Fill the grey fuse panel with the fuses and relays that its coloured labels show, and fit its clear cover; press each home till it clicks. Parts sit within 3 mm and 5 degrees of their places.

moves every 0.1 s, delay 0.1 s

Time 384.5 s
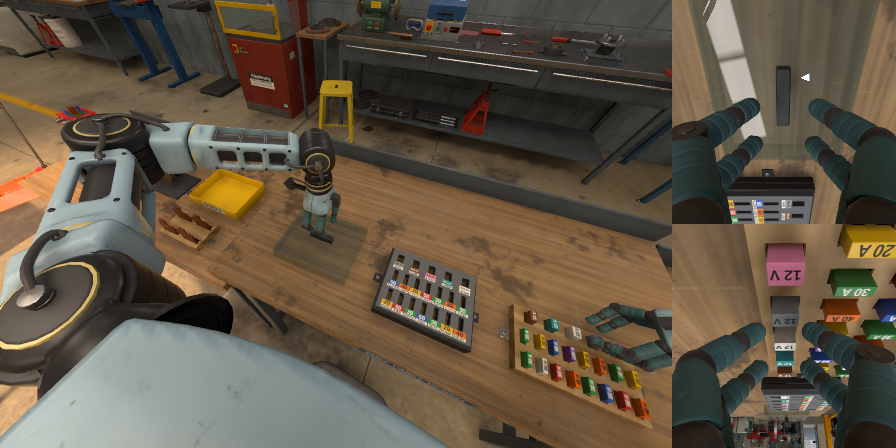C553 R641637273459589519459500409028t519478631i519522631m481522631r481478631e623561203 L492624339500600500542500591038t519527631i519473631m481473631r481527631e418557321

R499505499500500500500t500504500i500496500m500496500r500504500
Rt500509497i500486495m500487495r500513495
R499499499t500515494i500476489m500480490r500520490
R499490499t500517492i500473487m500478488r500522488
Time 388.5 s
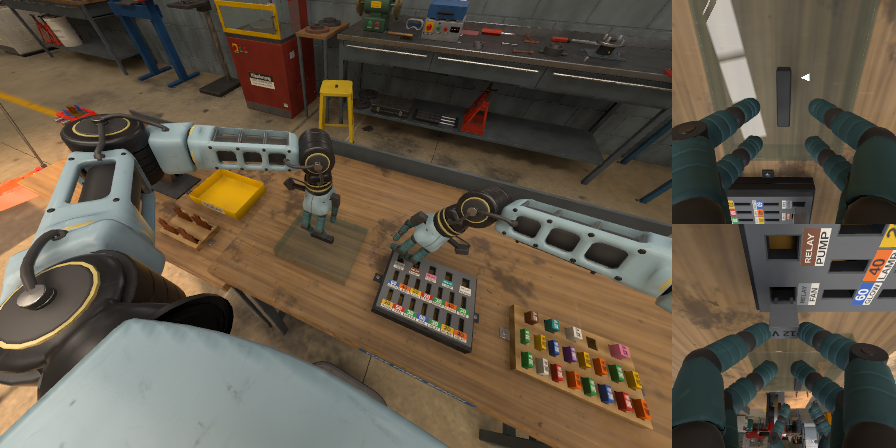C553 R542627324458589519459500409019t519482631i519518631m481512629r481488629e605557251 L492624339500600500542500591038t519527631i519473631m481473631r481527631e418557321

Rt500503499i500495498m500501500r500499500
R500502499i500496499m500502501r500498501
R500508499t500502499i500497499m500503501r500497501
R500513499
R501514499m500502501r500498501
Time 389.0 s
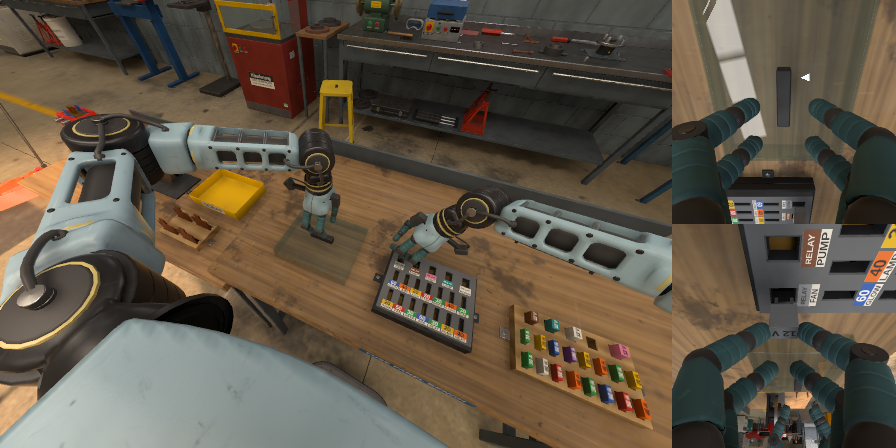C553 R542630324458589519459500409020t519482631i519518631m481514630r481486630e605558251 L492624339500600500542500591038t519527631i519473631m481473631r481527631e418557321

R501512499t500503500i500495499m500499500r500501500
R500509498t500505499i500492498m500497499r500503499
R500507498t500502499i500496499m500498499r500502499
R500505499t500500499i500501500m500501500r500499500
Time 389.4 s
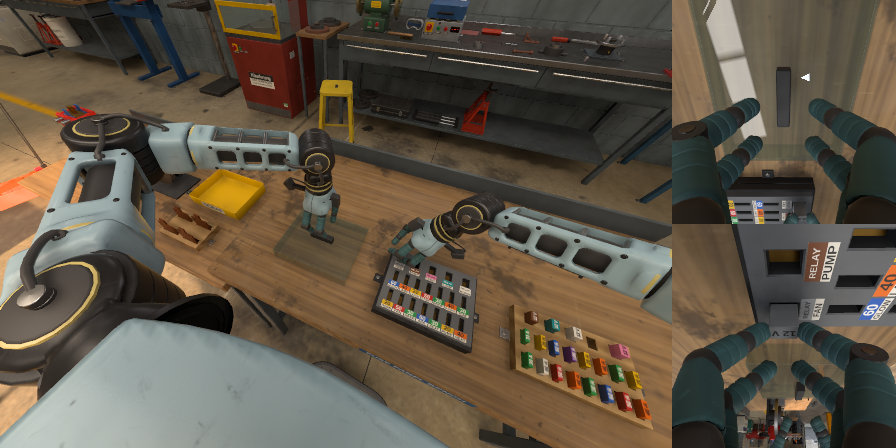C553 R543633324458589519459500409019t519482631i519518631m481513630r481487630e604560252 L492624339500600500542500591038t519527631i519473631m481473631r481527631e418557321

Rt500497500i500503500m500504501r500496501
Rt500496500i500504500m500506501r500494501
R501495498
R503485497m500505500r500495500
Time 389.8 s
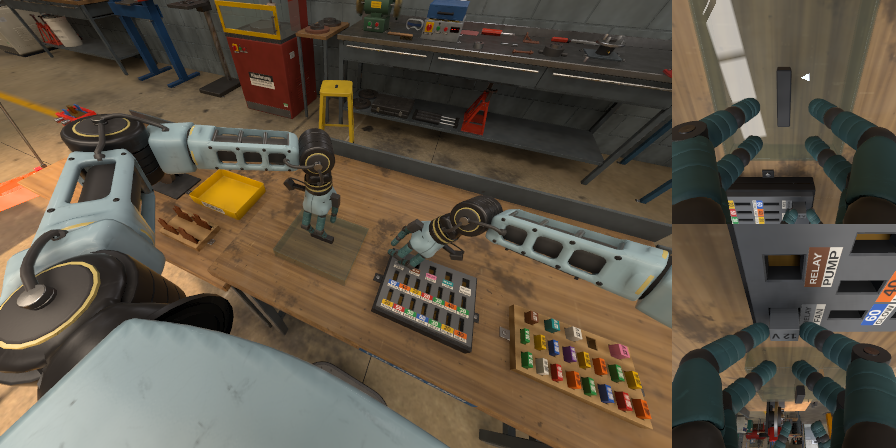C553 R543634324458589519459500409026t519479631i519521631m481517630r481483630e604560252 L492624339500600500542500591038t519527631i519473631m481473631r481527631e418557321

R513480491m500504500r500496500
R530482482e520489478
R545489474e528492466
R554494470e529496460
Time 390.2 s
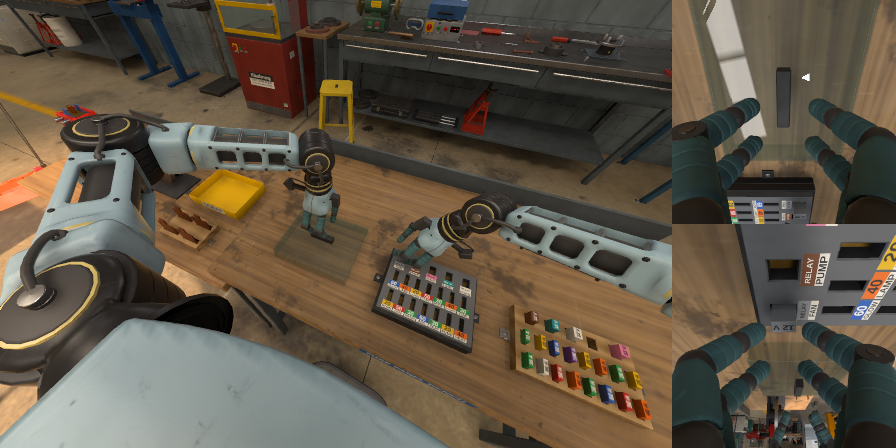C553 R549629321459589519458501409028t519478631i519522631m481521631r481479631e610556245 L492624339501600500542500591038t519527631i519473631m481473631r481527631e418557321

R557499468m500501500r500499500e527501457
R557500468e524502456
R557500468e520502456
R556500468e516502457
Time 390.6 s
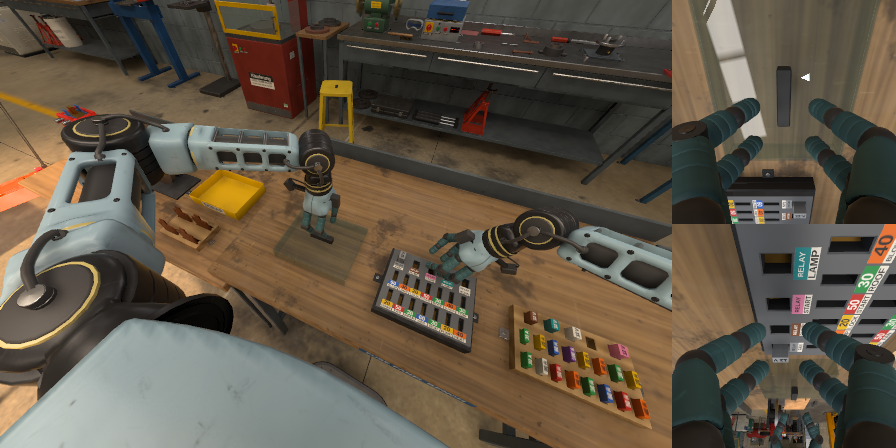C553 R568628310458589520458501409028t519478631i519522631m481522631r481478631e619557229 L492624339500600500542500591038t519527631i519473631m481473631r481527631e418557321

R556500468e513501459
R557500467
R557500468
R557500468
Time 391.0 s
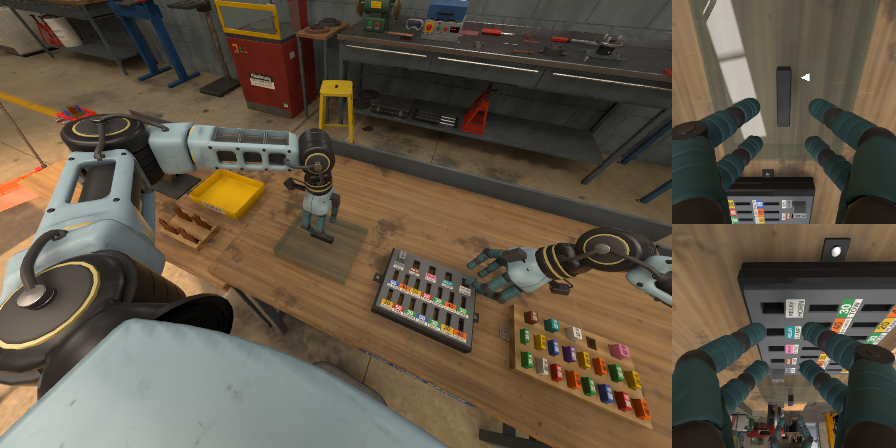C553 R588628299458589520458501409028t519478631i519522631m481522631r481478631e623557214 L492624339500600500542500591038t519527631i519473631m481473631r481527631e418557321

R555502469
R553505470
R543509475
R529513483
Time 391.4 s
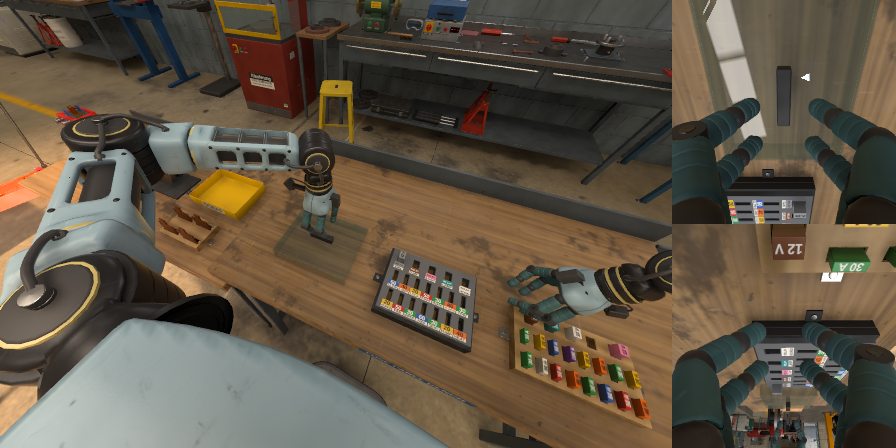C553 R607629289458589520458500409028t519478631i519522631m481522631r481478631e623559204 L492624339500600500542500591038t519527631i519473631m481473631r481527631e418557321

R515512491
R505508496
hold
hold
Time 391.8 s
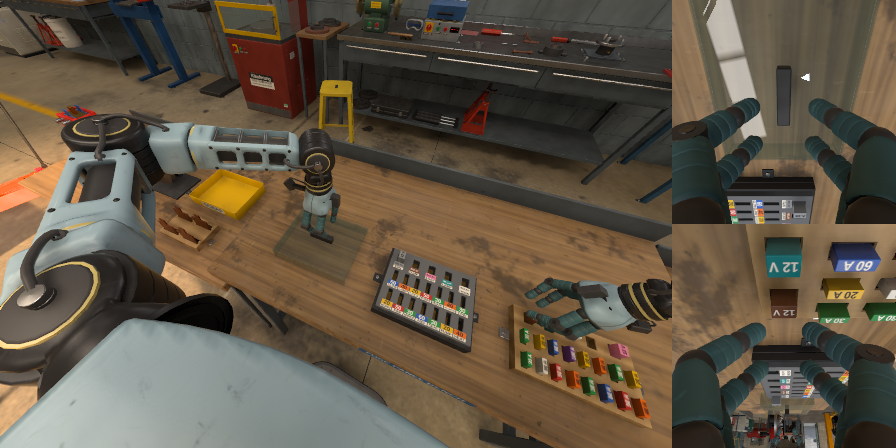C553 R613633286458589519459500409028t519478631i519522631m481522631r481478631e623560203 L492624339500600500542500591038t519527631i519473631m481473631r481527631e418557321

hold
hold
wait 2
R498499500
hold
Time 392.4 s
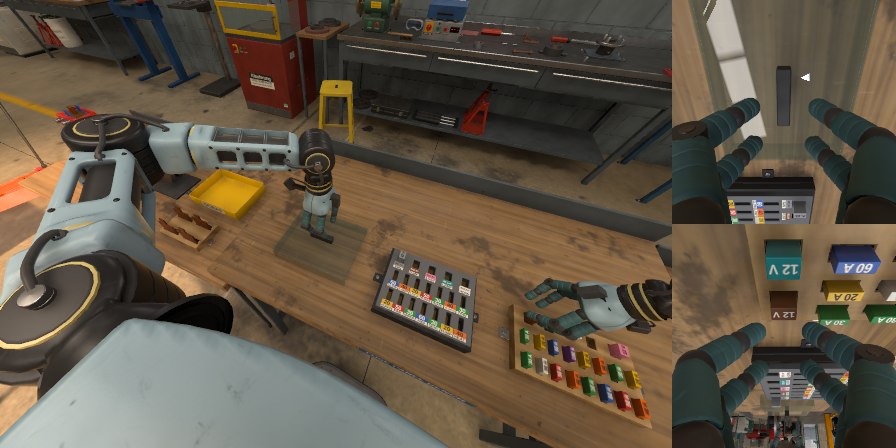C553 R613633286458589519459500409028t519478631i519522631m481522631r481478631e623560203 L492624339500600500542500591038t519527631i519473631m481473631r481527631e418557321

hold
hold
R500506499
R500512499
R499515499
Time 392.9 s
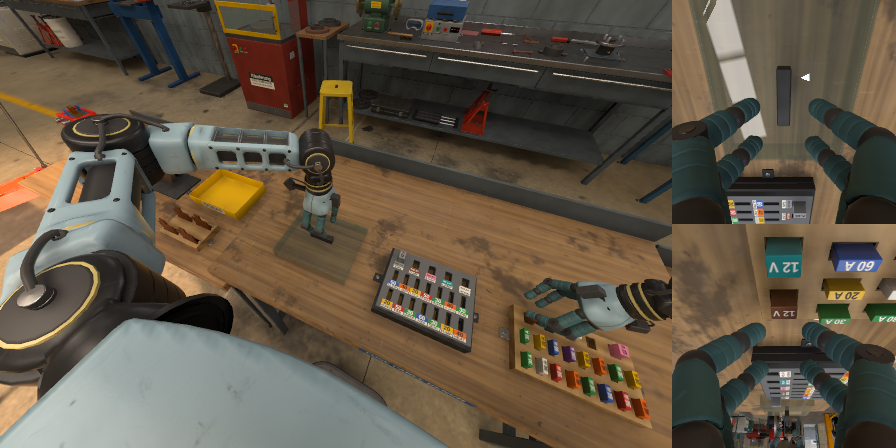C553 R613634286458589519459500409028t519478631i519522631m481522631r481478631e623560204 L492624339500600500542500591038t519527631i519473631m481473631r481527631e418557321

R499514500t500504500i500495499m500496500r500504500
R499510499i500495499
R499506499t500504500i500495500
Rt500503499i500494499m500495499r500505499
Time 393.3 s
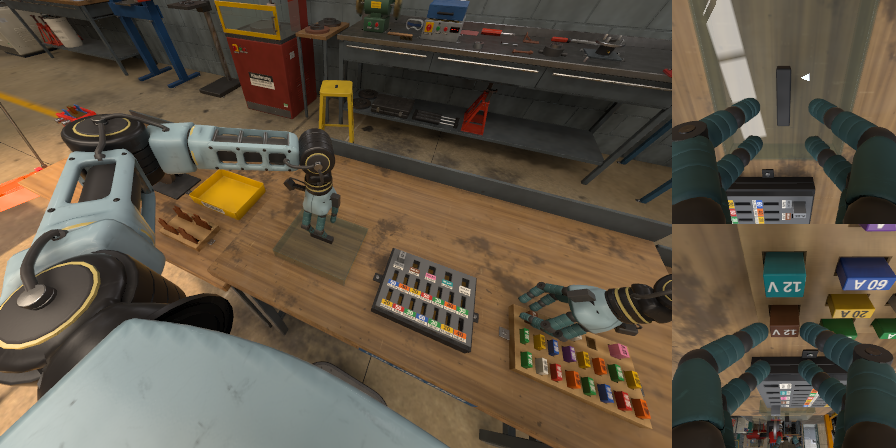C553 R613639286458589519459500409022t519481631i519519631m481519631r481481631e623561205 L492624339500600500542500591038t519527631i519473631m481473631r481527631e418557321

R500499499t500512495i500482493m500483493r500517493
R500490499t500519491i500471485m500472486r500528486
R499478500t500518492m500477488r500523488
R494463503t500516494i500474488m500487494r500513494e501487496
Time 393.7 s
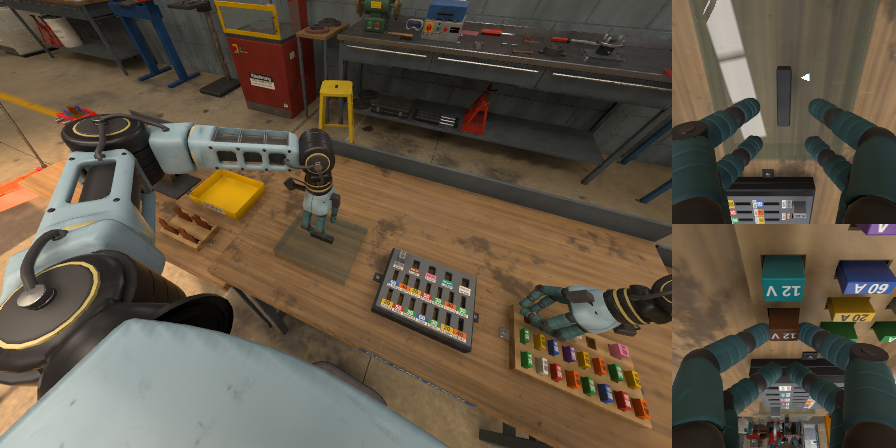C553 R613637286458589519459500409017t519484630i519517630m481505626r481495626e623561204 L492624339500600500542500591038t519527631i519473631m481473631r481527631e418557321

R486454506t500514495i500477490m500491496r500509496
R471462514t500513496i500479491m500492497r500508497
R457476522t500511497i500481493m500494498r500506498
R447490528t500510497i500483494m500497499r500503499
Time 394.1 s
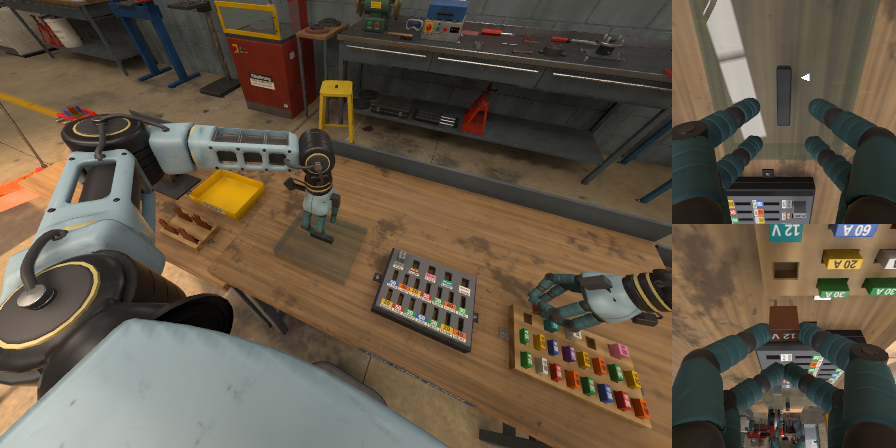C553 R605623291459589519458500409017t519483630i519517631m481506627r481494627e623557205 L492624339500600500542500591038t519527631i519473631m481473631r481527631e418557321

R444496531t500508498i500486495m500499500r500501500
R443499530t500505499i500490497m500502501r500497501e495496538
R443500530t500504499i500492498m500505502r500495502e493496540
R443500529t500503499i500494498m500506502r500494502e490496543
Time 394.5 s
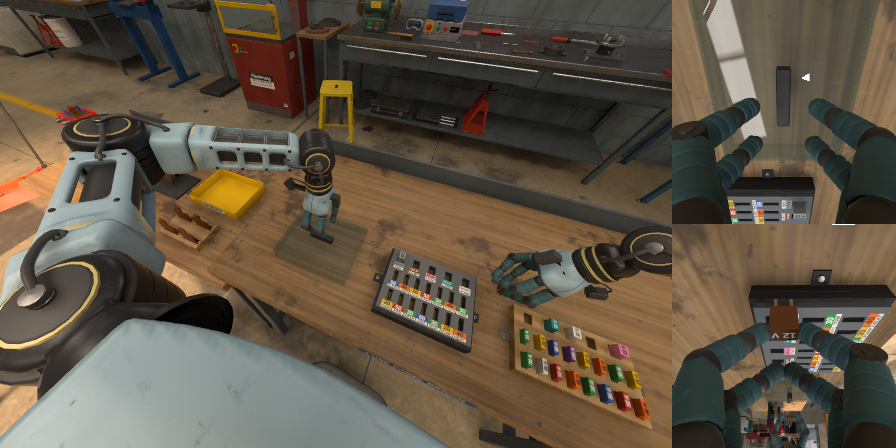C553 R588623300459589519459500409018t519483631i519517631m481507628r481492628e622555218 L492624339500600500542500591038t519527631i519473631m481473631r481527631e418557321

R443499530t500503499i500495498m500506502r500494502e487497544
R444499530t500502499i500496498m500505501e483498547
R444500530i500497499m500504501r500496501e480497546
R446504529t500503499i500495498m500501500r500499500e478499543
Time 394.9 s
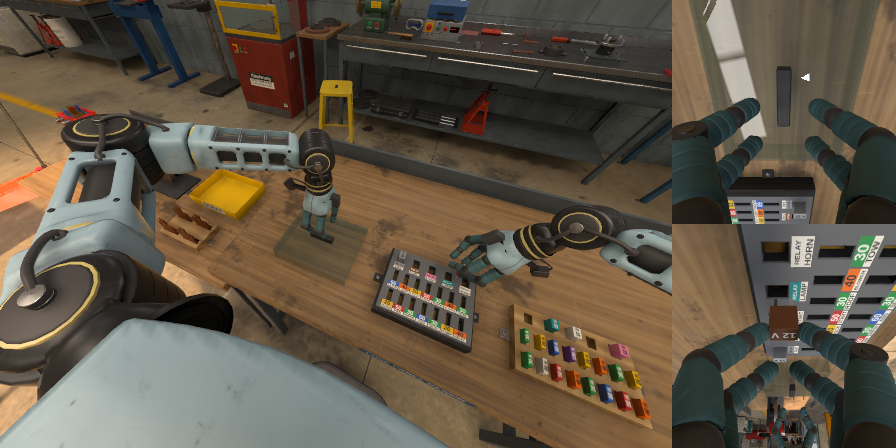C553 R568622311459589519459500409020t519482631i519518631m481514630r481486630e617554233 L492624339500600500542500591038t519527631i519473631m481473631r481527631e418557321

R452508526t500506498i500490497m500495498r500504498e477505540
R466514517t500509497i500485495m500490496r500510496e482509529
R482516509t500510497i500484494m500489496r500511496
R494513502t500510497
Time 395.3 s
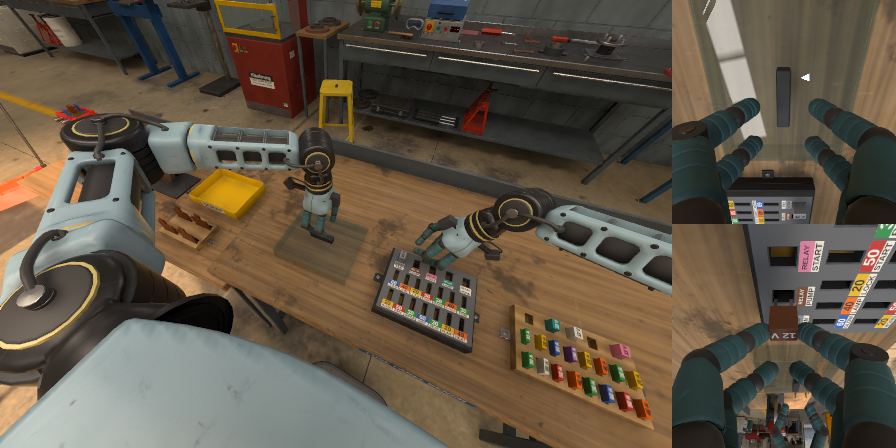C553 R552627319459589518459500409018t519483631i519517631m481507627r481493627e610556244 L492624339500600500542500591038t519527631i519473631m481473631r481527631e418557321

Rt500509497i500486495m500498499r500502499
Rt500507498i500489496m500501501r500499501
Rt500505499i500492498m500504502r500496502
Rt500504499i500494498m500505502r500495502
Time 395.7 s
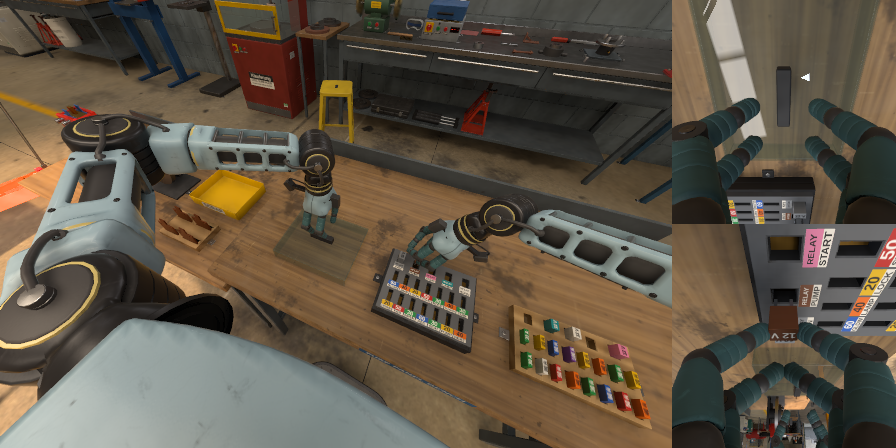C553 R552629320458589519459500409018t519482631i519517631m481508628r481492628e610557245 L492624339500600500542500591038t519527631i519473631m481473631r481527631e418557321

Rt500503500i500495499m500506502r500495502
Ri500496499r500495502
R501500498t500502499m500504501r500496501
Rt500502499i500497499m500503501r500497501
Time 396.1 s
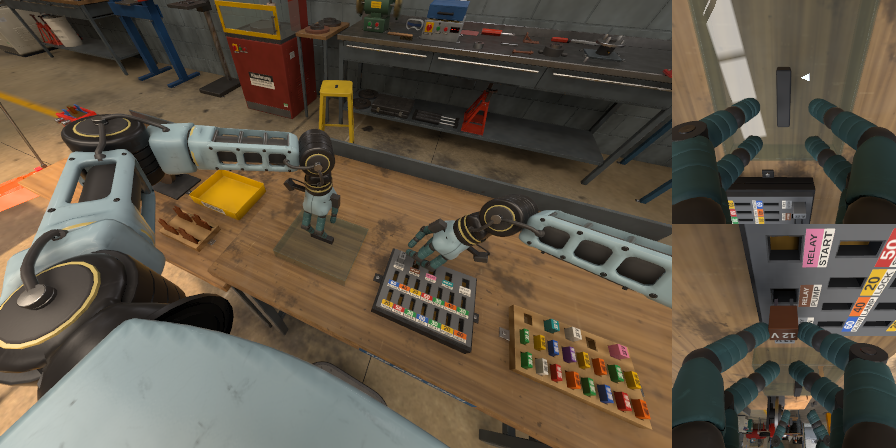C553 R552629320458589519459500409020t519482632i519518631m481513629r481487630e610557245 L492624339500600500542500591038t519527631i519473631m481473631r481527631e418557321

Rm500503501r500497500
Rt500503499i500496498m500501500r500499500
Rt500505499i500493498m500497499r500503499
Rt500506498i500490497m500494498r500506498
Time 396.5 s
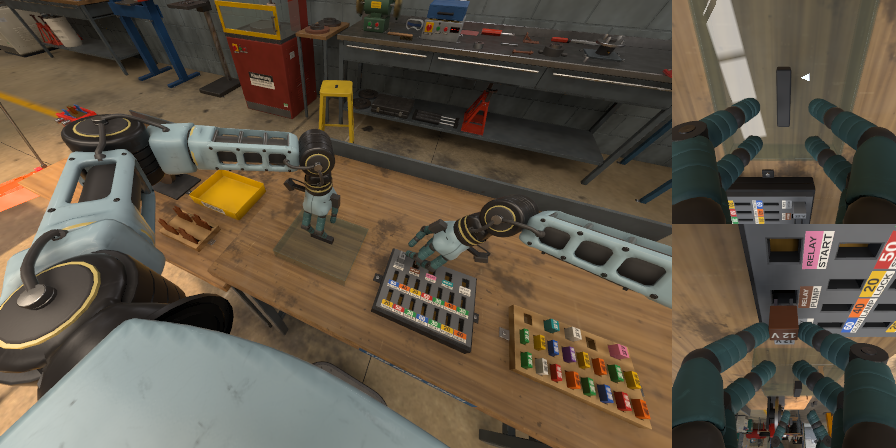C553 R552629320458589519459500409020t519482631i519518631m481515630r481485630e610557245 L492624339500600500542500591038t519527631i519473631m481473631r481527631e418557321

Rt500508497i500488496m500492497r500508497
R500502498t500506498i500489496m500495498r500505498
R500507498t500505499i500491497m500499500r500501500
R500512498t500504499i500493497m500503501r500497501
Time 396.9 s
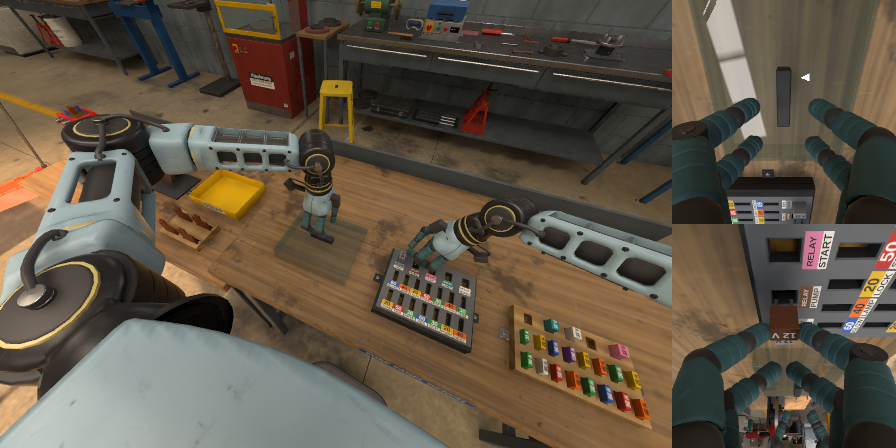C553 R552629320458589519459500409018t519483631i519517631m481508628r481491628e610557245 L492624339500600500542500591038t519527631i519473631m481473631r481527631e418557321

R500514499t500503499i500494498m500505502r500496502
R500512499t500502499i500497499m500502500r500499500
R500509499t500501500i500500501m500498499r500502499
R500505499t500498500i500502500m500499499r500500499
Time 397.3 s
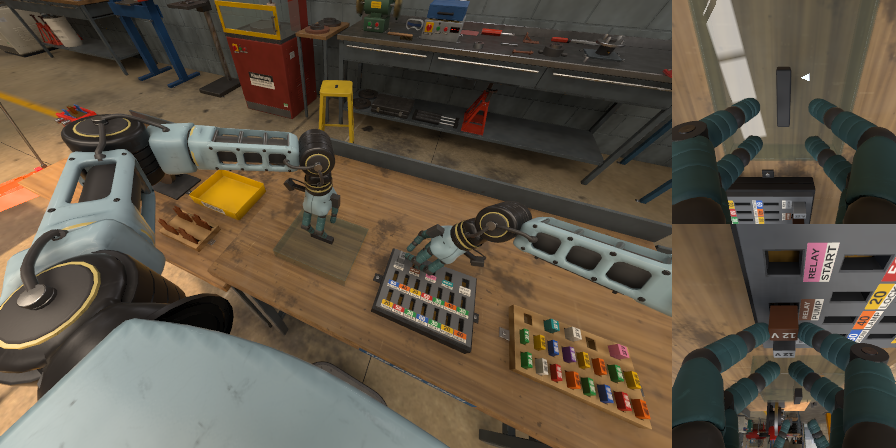C553 R552634320458589519459500409020t519482631i519518631m481512629r481489629e609560245 L492624339500600500542500591038t519527631i519473631m481473631r481527631e418557321

Rt500496500i500504500m500502500r500497500
R502495498m500503500
R504484497t500498500i500502500m500505501r500495501
R516478490m500506502r500494502
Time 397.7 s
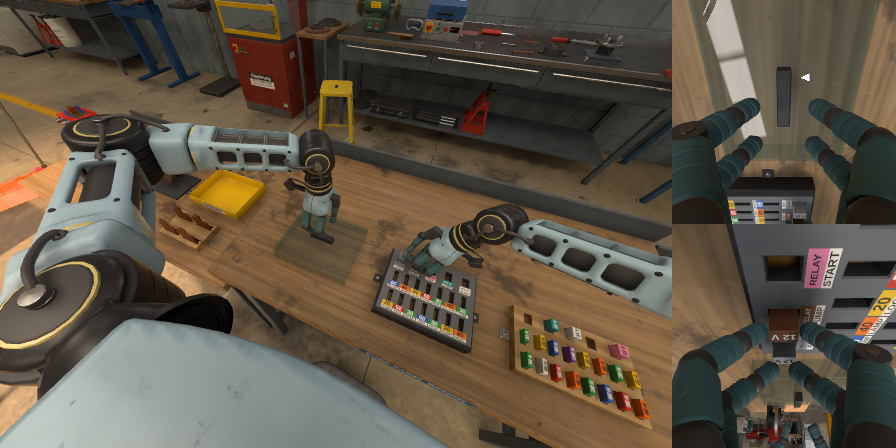C553 R553633319458589519459500409027t519478631i519522631m481513628r481486629e610559245 L492624339500600500542500591038t519527631i519473631m481473631r481527631e418557321

R534482481m500507502r500493502
R551490472m500506502
R559496468m500505501r500496501
R561499467r500497501
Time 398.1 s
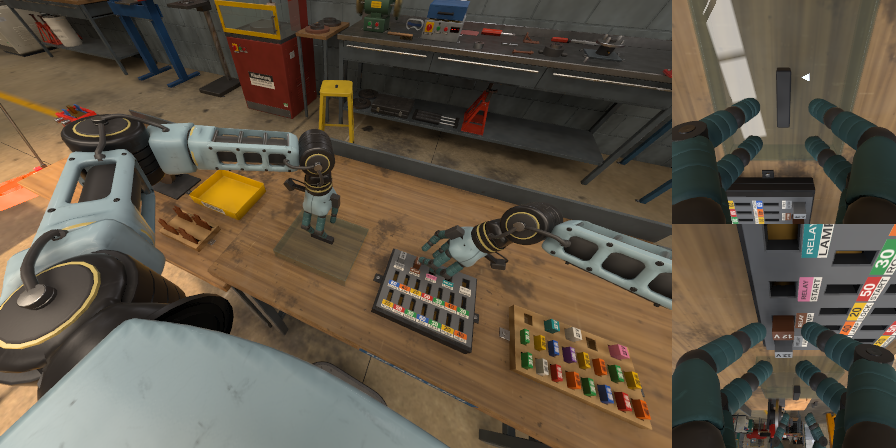C553 R565628313459589520458501409027t519478631i519522631m481519630r481481630e617557232 L492624339501600500542500591038t519527631i519473631m481473631r481527631e418557321

R561500467
R560500467
R561500467e509499461 Le501500502
R561500467
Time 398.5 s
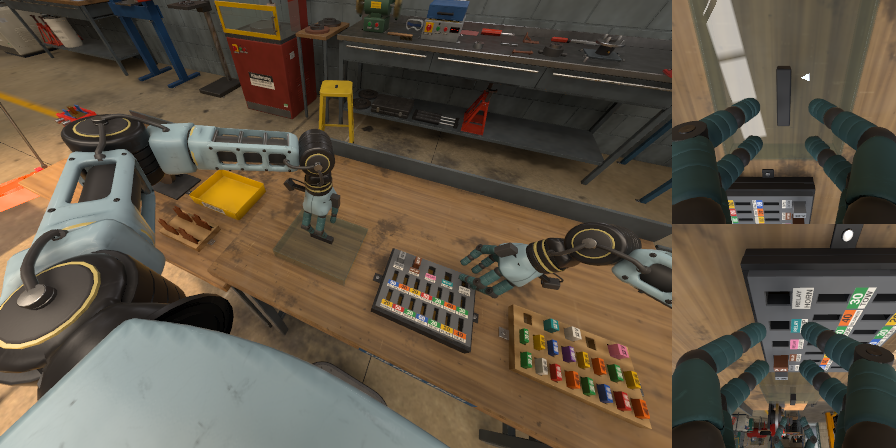C553 R586628302458589520458501409027t519478631i519522631m481522631r481478631e622558217 L492624339500600500542500591038t519527631i519473631m481473631r481527631e418557321

R561500467
R561500467
R561500467
R561500467
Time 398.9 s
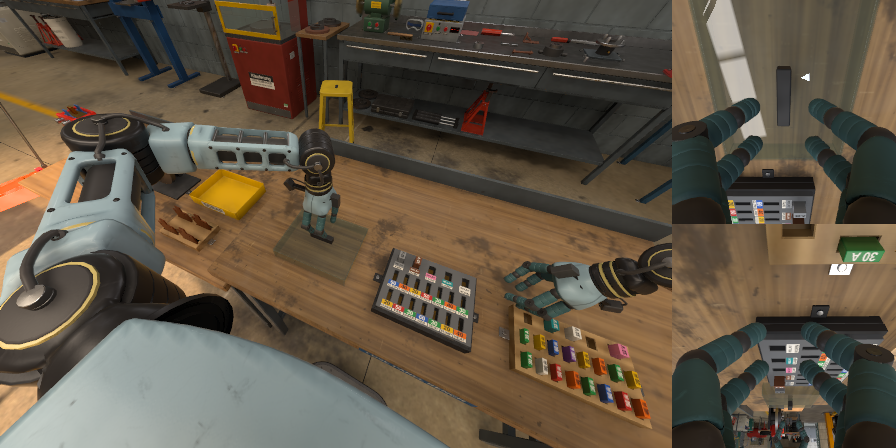C553 R607628291458589520458501409027t519478631i519522631m481522631r481478631e623558205 L492624339500600500542500591038t519527631i519473631m481473631r481527631e418557321

R560500467
R560501467
R561500468
R560501468
